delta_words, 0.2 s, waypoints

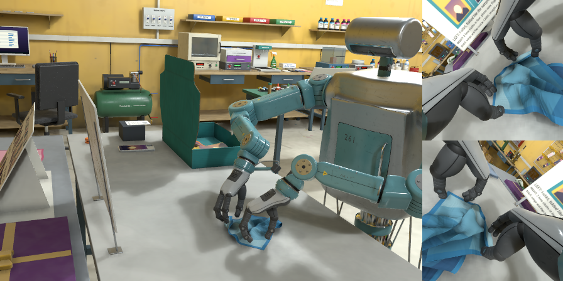R 86 542 1131, 0 100 0, -71 0 -70, 37, tips 15 21 124, 21 73 126, 4 73 125. L 154 541 1019, 0 100 0, 98 0 18, 36, tips 15 -21 124, 21 -72 125, 4 -72 125. Base. Camera 568, 1 27 96, 100 -5 0

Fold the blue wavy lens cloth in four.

R right 1 down 9 near 1 tipaway 0 open 1t500501500i500499500m500500500 L down 8 open 1t500500500i500501500m500500500 B500501500
